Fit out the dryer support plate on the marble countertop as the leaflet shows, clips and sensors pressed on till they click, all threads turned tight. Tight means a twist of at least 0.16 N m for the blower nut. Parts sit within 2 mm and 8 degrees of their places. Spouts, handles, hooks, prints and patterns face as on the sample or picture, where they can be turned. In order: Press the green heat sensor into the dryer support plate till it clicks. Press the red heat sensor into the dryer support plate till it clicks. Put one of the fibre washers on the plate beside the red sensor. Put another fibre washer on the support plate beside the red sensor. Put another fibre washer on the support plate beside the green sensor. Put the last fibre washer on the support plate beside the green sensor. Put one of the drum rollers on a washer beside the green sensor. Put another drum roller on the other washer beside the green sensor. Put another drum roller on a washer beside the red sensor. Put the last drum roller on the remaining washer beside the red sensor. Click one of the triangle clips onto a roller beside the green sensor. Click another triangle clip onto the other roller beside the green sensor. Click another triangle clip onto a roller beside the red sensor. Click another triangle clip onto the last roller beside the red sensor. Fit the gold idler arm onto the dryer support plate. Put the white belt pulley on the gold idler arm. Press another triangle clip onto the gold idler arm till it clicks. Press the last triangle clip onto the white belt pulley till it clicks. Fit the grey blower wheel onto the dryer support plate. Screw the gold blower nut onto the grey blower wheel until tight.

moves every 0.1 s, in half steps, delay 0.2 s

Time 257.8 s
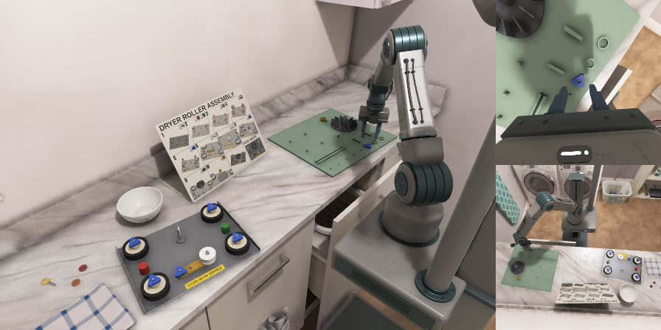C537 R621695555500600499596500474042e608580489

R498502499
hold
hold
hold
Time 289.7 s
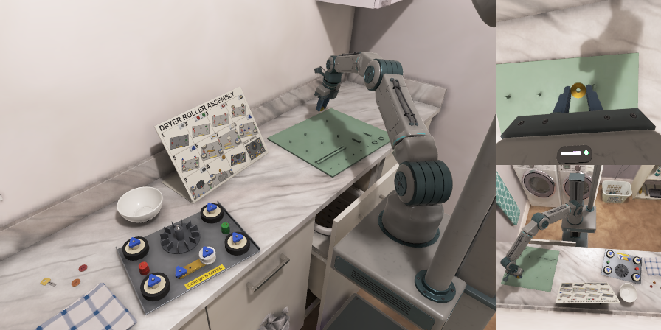C537 R576685604482596521575500566029e606609509

R429502406497468501500
R427500405499468502500
R429498406500468500500
R430500404498468499500
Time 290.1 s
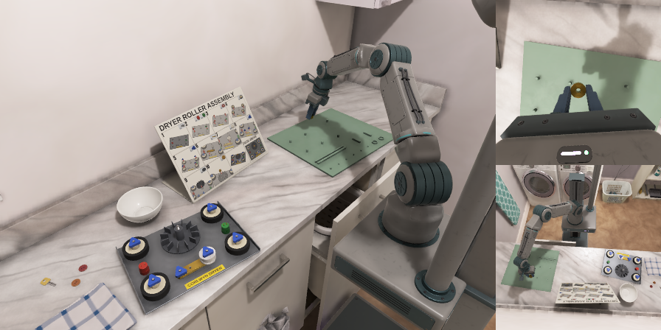C537 R561685584478596516559500581029e605594501

R429500406498468499500
R429500406500468500500
R429500406499468502500
R431500407497468501500
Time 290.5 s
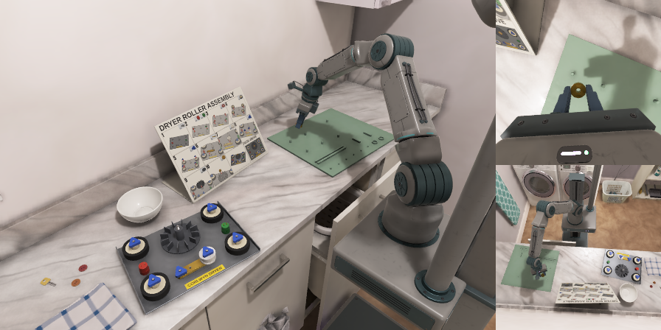C537 R548685568475596512541500591029e602586494

R431500407498468499500
R429500406500468500500
R429500406500468500500
R429498406500470500500
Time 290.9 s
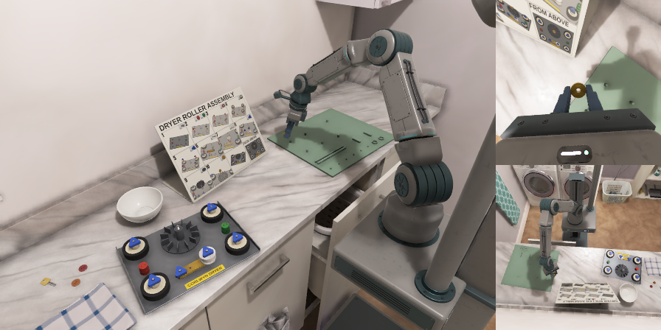C537 R532685546473596505517500599029e598581489

R430500408500470500500
R429500406500468500500
R431500407498468499500
R431498407497468501500
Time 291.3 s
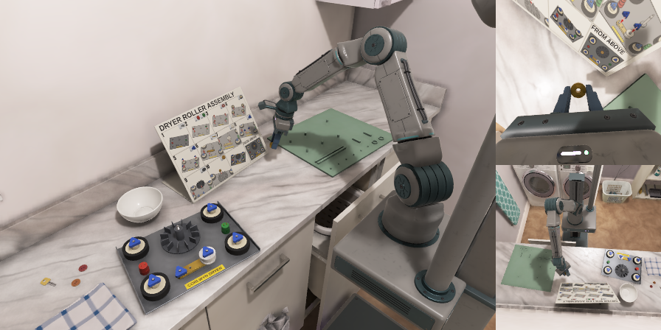C537 R517685527473596499495500600029e592578484

R431500407499468502500
R428500408500468500500
R428500408500470500500
R428500408500470500500
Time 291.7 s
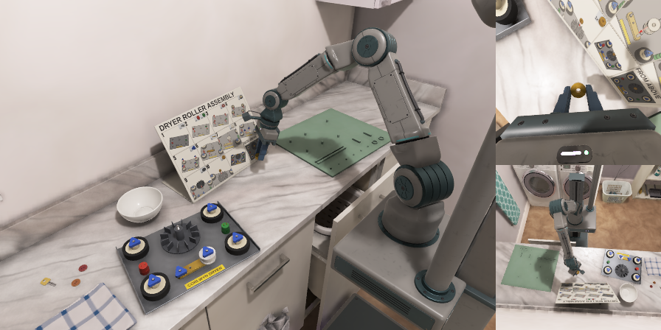C537 R503685507473596492473500596029e585578481

R431500407500468500500
R431500407500468500500
R430500408499468502500
R430498408499470502500
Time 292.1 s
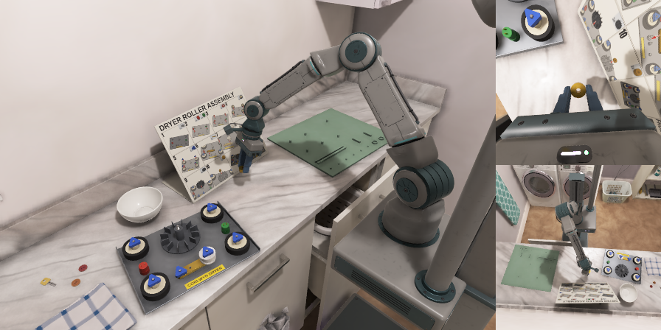C537 R490685491476596488455500589029e575580478

R430498408500470500500
R429498406500468500500
R429500406500468500500
R430500408500470500500
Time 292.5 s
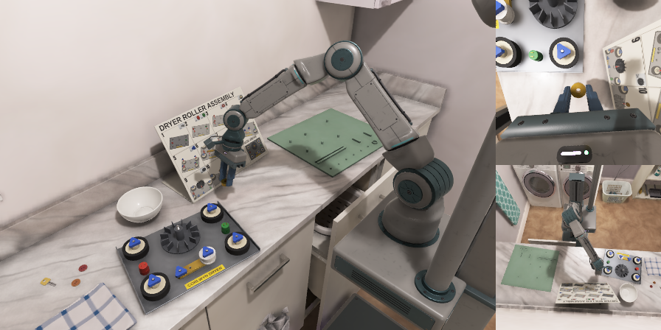C537 R474685469480596482434500575029e564584474

R430500408500470500500
R430500408499468502500
R431500407499468502500
R432498409500470500500
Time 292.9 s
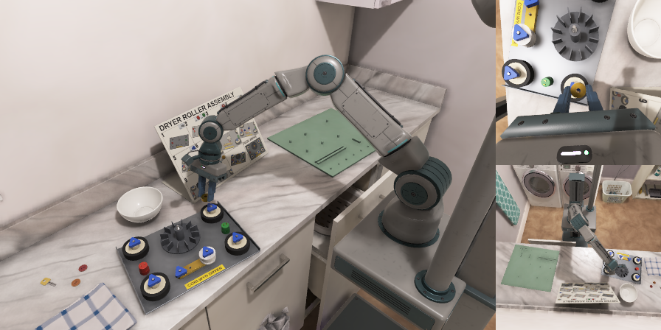C537 R460685450484596478419500559029e551591468

R434500413500470500500
R447506429499476502500
R463512452499484502500
R482512476500492500500
